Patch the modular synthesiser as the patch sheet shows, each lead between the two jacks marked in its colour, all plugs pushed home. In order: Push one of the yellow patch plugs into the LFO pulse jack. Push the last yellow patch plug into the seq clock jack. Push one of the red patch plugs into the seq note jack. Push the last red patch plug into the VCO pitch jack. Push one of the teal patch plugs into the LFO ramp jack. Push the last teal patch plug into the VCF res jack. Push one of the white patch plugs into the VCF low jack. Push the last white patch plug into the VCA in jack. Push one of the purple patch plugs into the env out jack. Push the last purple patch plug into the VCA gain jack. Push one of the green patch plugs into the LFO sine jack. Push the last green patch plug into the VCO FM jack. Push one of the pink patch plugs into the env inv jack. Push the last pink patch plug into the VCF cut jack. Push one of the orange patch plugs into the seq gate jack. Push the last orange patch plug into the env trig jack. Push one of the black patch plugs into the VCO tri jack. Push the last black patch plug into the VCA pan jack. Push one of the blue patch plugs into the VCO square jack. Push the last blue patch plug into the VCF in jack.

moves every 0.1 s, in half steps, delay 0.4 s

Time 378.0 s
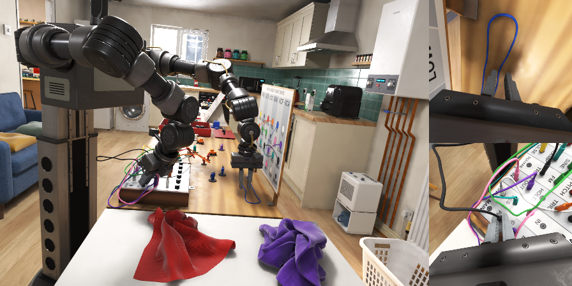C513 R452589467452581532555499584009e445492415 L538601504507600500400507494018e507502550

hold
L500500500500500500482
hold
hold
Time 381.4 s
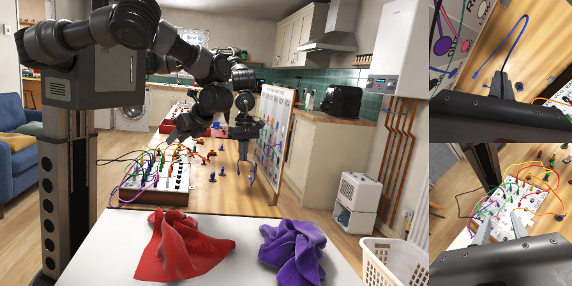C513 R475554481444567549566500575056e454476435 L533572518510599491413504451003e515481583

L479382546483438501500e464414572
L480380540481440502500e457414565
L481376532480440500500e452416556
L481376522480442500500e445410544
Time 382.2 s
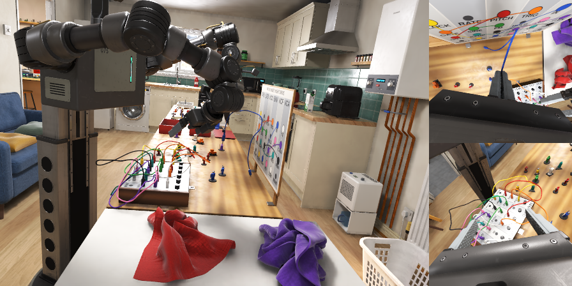C513 R479550488443562554569500572104e457477439 L525528537523595480477485404003e503450612

L453410465488450511500e442426464
L449416459490452513500e443432458
L441424452492454516500e448440449
L434428442493454520500e458452439
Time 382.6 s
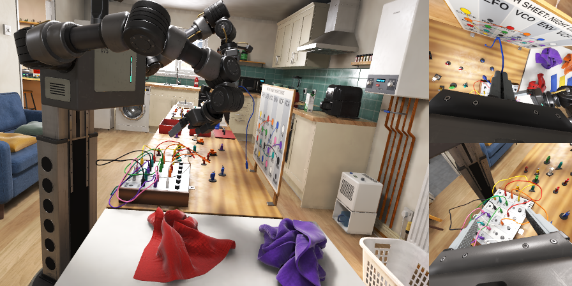C513 R479550488443562554569500572104e457477439 L519506537527594479514475404003e491433611

L425440434492454526500e468466431
L419450426495458529500e465470431
L415460421494462532500e464474432
L415464421493466533500e474482437
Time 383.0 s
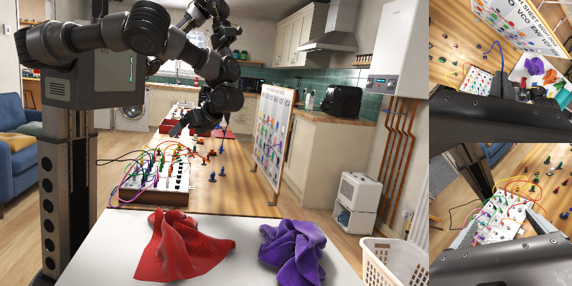C513 R479550488443562554569500572104e457477439 L509490528525595481545472416003e481422601

L419468423491470532500e492496446
L426470428490474530500e502504453
L433474435491476527500
L441476442490480523500
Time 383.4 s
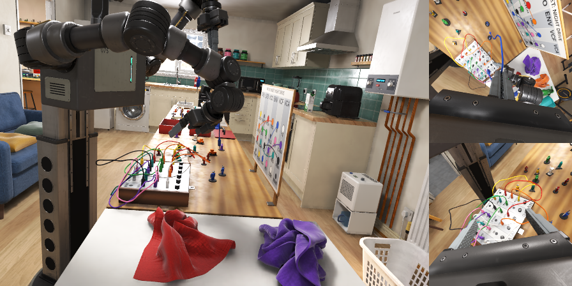C513 R479550488443562554569500572104e457477439 L493481514511598483572480433003e475416588

L447478450490482520500
L453482455491484517500
L462484463491488514500
L469488469493490510500
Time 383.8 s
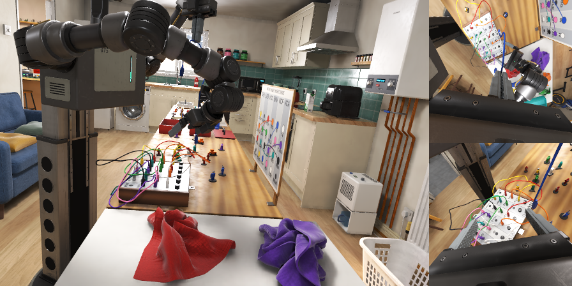C513 R479550488443562554569500572104e457477439 L479475500496597478585492448003e475417580

L477490477493492508500
L482492483496494505500
hold
L495498496
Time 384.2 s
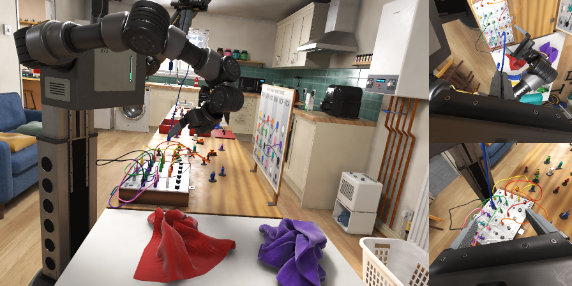C513 R479550488443562554569500572104e457477439 L471471492488595471590498457003e477419576

hold
L500500500
hold
hold
